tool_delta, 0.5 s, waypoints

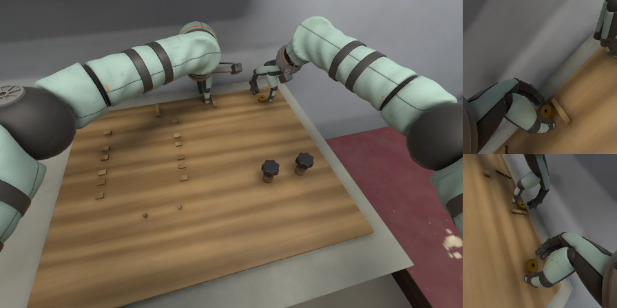R 88 368 508, 0 100 0, -70 0 71, 40, tips 12 14 105, 18 66 105, 3 66 105. L -74 369 509, 0 100 0, 26 0 -97, 40, tips 12 -13 104, 18 -66 105, 4 -66 105. Base. Head 0 34. Camera 401, 0 78 62, 100 0 0

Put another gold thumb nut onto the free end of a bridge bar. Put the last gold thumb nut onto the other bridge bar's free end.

R500499510500500500501t500500500i500500500m500500500 L499499509500500500499t500500500i500500500 B500500500
